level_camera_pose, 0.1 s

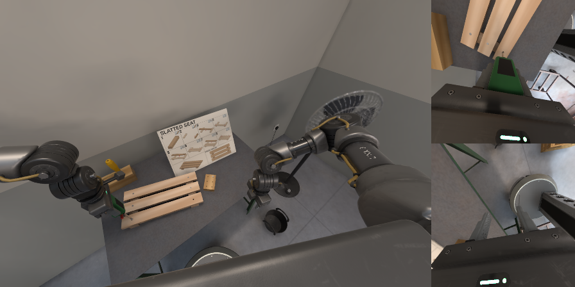R 182 688 256, 0 100 0, 33 0 -94, 57. L -384 571 184, 0 100 0, 57 0 -82, 42. Base. Camera 770, 0 74 67, 100 0 0
R545672314500600500533500406057 L404643296500600500557500418042 B500500500

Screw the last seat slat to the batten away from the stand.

L404643296500600500557500418032
